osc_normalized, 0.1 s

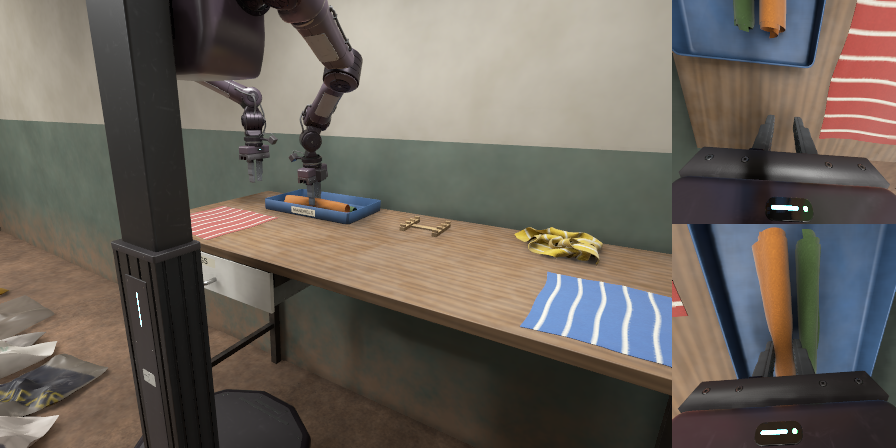R 504 25 893, 10 0 -99, 99 0 10, 24. L 473 274 949, 0 0 -100, -100 0 0, 27. Base. Camera -570 -779 1202, 80 53 -28, 56 -83 0

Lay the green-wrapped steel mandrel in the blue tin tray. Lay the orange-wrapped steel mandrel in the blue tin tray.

[-0.021, 0.000, -0.019, 0.003, 0.038, 0.000, 1.00, 0.000, 0.000, 0.000, 0.000, 0.000, 0.000, 0.52, 0.000, 0.000, 0.000]
